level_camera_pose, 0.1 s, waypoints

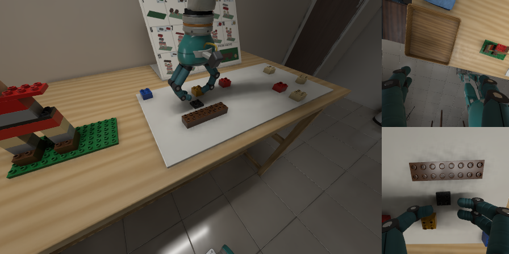R 13 198 319, 0 100 0, -86 0 -50, 40, tips 0 -29 129, 12 28 130, -12 28 130. L -522 -125 -72, 0 100 0, 78 0 63, 126, tips 0 75 145, 12 -74 147, -12 -74 147. Base. Head -39 46. Camera 999, 0 72 70, 100 0 0
R503550330500600500414500450040t500500500i500500500m500500500 L370469232500600500578500563126t500500500i500500500m500500500 B500500500 E500500

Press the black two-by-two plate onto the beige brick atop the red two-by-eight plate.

R503550330500600500413500450041t500499500 L370469232499600501578500563126 E501500
